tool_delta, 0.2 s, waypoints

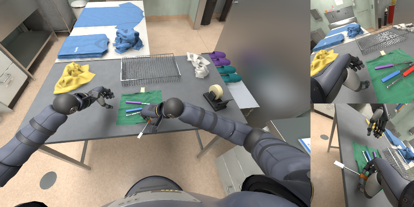R -29 582 307, 0 100 0, -83 0 56, 3, tips 18 33 106, 18 58 109, 6 45 63, -10 43 56, -22 42 51. L -219 520 387, 40 91 14, 10 11 -99, 45, tips 15 -17 125, 21 -77 126, 4 -77 125, -13 -78 121, -27 -79 109. Base. Head -6 54. Camera 1438, 0 81 58, 100 0 0

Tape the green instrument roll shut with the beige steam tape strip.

R500500500500500500497t500506498i501492496m500499500r500500500l501500500 L500501500499500500499t500500500i500500500r500500500l500500500 B500500500 E499500
